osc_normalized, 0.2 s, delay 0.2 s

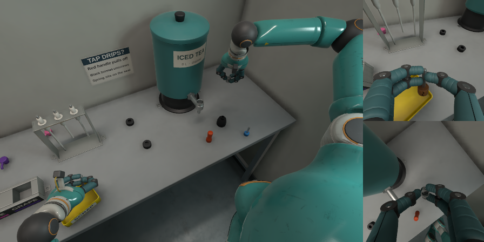R 462 -397 233, 20 -28 -94, -81 -59 0, 7, tips 0 -12 145, 12 12 146, -12 12 146. L 585 215 118, 57 -52 -64, -67 -74 1, 0, tips 0 10 128, 12 -8 130, -12 -7 130. Base. Camera 174 204 756, 41 -47 -78, -74 -67 1

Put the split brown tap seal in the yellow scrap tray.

[0.000, 0.000, 0.000, 0.000, 0.000, 0.000, 1.00, 0.000, 0.000, 0.000, 0.000, 0.000, 0.000, 0.000, 0.000, 0.000, 0.002, 0.032, -0.079, 0.013, 0.004, 0.003, 1.00, 0.000, 0.000, 0.000, 0.000, 0.000, 0.000, 0.000, 0.000, 0.000, 0.000, 0.000, 0.000]
